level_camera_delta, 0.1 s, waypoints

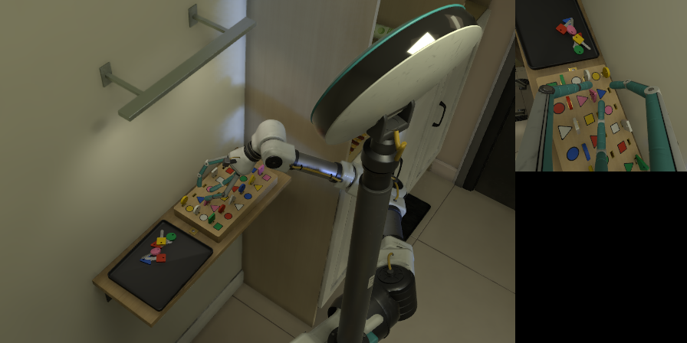R -113 1418 1195, -65 76 -5, -13 -5 99, 40, tips 0 -26 199, 22 13 199, -23 14 199. Base. Camera 1514, 2 74 67, 100 -3 0

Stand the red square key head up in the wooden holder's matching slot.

R468497440560405483499t500501500i500500500m500500500 B500500500
